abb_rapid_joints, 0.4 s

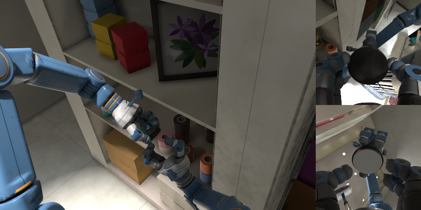R joints -7 102 24 65 86 100 43, 412 244 20, -12 61 79, -54 63 -57, 49, tips 0 -37 108, 15 35 110, -15 35 110. L joints 51 16 18 114 34 58 -10, 404 279 68, 29 -72 -63, -73 -59 34, 58, tips 0 41 115, 16 -39 117, -16 -39 117. Torso joints 259. Camera 107 -182 647, 45 60 -66, 73 -67 -10
T_ROB_R: MoveAbsJ [-6.8,102.2,23.6,65.2,86.1,100.2,42.5], vmax, fine, tool0;
T_ROB_R: g_MoveTo 49.2;
T_ROB_R: Set_thumb [0.0,-36.6,108.1];
T_ROB_R: Set_index [15.2,35.3,109.8];
T_ROB_R: Set_middle [-15.2,35.3,109.8];
T_ROB_L: MoveAbsJ [51.4,15.6,18.0,113.8,34.4,57.6,-9.9], vmax, fine, tool0;
T_ROB_L: g_MoveTo 57.6;
T_ROB_L: Set_thumb [0.0,41.2,115.3];
T_ROB_L: Set_index [16.0,-38.7,117.4];
T_ROB_L: Set_middle [-15.6,-39.4,117.3];
Set_torso [259.1];

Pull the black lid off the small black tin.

T_ROB_R: MoveAbsJ [-7.3,100.5,25.1,68.2,87.8,97.8,41.1], vmax, fine, tool0;
T_ROB_R: g_MoveTo 49.1;
T_ROB_R: Set_thumb [0.0,-36.3,108.1];
T_ROB_R: Set_index [15.2,35.4,109.8];
T_ROB_R: Set_middle [-15.2,35.4,109.8];
T_ROB_L: MoveAbsJ [51.4,15.7,18.0,113.8,34.4,57.6,-9.7], vmax, fine, tool0;
T_ROB_L: g_MoveTo 42.7;
T_ROB_L: Set_thumb [0.0,22.6,109.8];
T_ROB_L: Set_index [11.0,-21.7,112.4];
T_ROB_L: Set_middle [-10.6,-22.4,112.4];
